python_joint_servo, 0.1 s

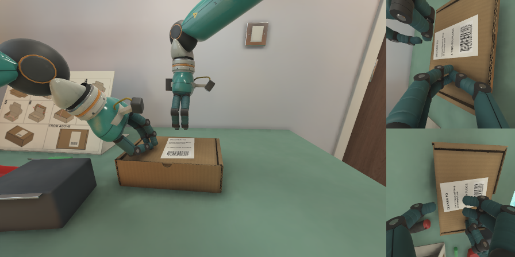R joints 120 53 -116 75 -53 67 62, 562 -198 107, -12 9 -99, -86 49 14, 45, tips 0 -34 133, 12 28 130, -12 28 130. L joints 79 34 -60 92 65 -50 33, 550 -102 85, 29 -64 -71, -69 37 -62, 0, tips 0 5 144, 12 -3 146, -12 -3 147. Torso joints 437. Base. Head -27 18. Camera 186 -42 239, 85 -43 -31, -45 -89 0
right.servo_j([2.093, 0.931, -2.028, 1.316, -0.922, 1.170, 1.077])
right.gripper.move(0.045)
right.move_thumb(0.000, -0.034, 0.133)
right.move_index(0.012, 0.028, 0.130)
right.move_middle(-0.012, 0.028, 0.130)
left.servo_j([1.386, 0.595, -1.041, 1.604, 1.128, -0.873, 0.582])
left.gripper.move(0.000)
left.move_thumb(0.000, 0.005, 0.144)
left.move_index(0.012, -0.003, 0.146)
left.move_middle(-0.012, -0.003, 0.147)
torso.move(0.437)
base.move(0.000, 0.000, 0.000)
head.move(-0.467, 0.317)

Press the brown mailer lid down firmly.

right.servo_j([2.089, 0.921, -2.028, 1.305, -0.925, 1.174, 1.071])
right.gripper.move(0.040)
right.move_thumb(0.000, -0.029, 0.130)
right.move_index(0.012, 0.029, 0.130)
right.move_middle(-0.012, 0.028, 0.131)
left.servo_j([1.383, 0.587, -1.048, 1.587, 1.135, -0.873, 0.573])
left.move_index(0.012, 0.000, 0.145)
left.move_middle(-0.012, 0.001, 0.146)
